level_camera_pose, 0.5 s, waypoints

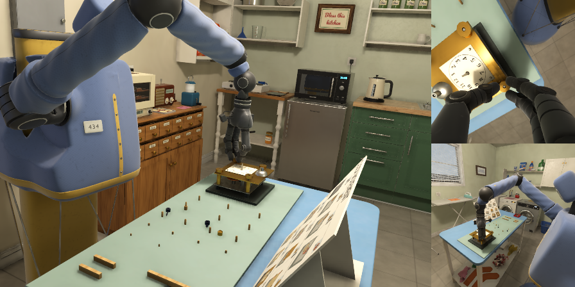R 105 366 1191, -1 100 0, -44 -1 90, 10, tips 0 -18 175, 15 14 178, -15 16 178. Base. Camera 472, 2 26 96, 100 -8 0
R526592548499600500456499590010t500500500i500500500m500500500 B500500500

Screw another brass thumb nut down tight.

R526592548500600500550500587000t500502499i500497499m500495499
